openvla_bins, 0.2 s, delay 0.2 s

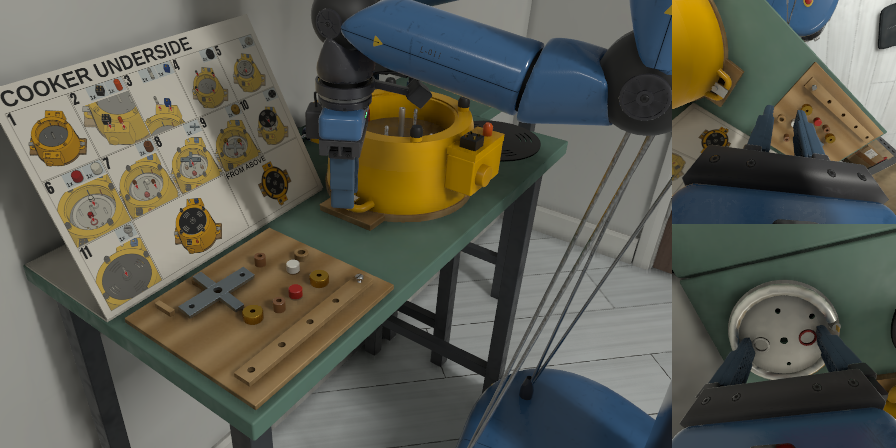R 116 -250 1333, 0 84 54, 79 33 -52, 87. L 11 -43 826, 1 84 55, -14 54 -83, 30. Base. Camera 520, 0 -84 -54

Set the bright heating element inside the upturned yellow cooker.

128 128 128 128 128 128 210 110 152 117 127 94 106 81 128 128 128
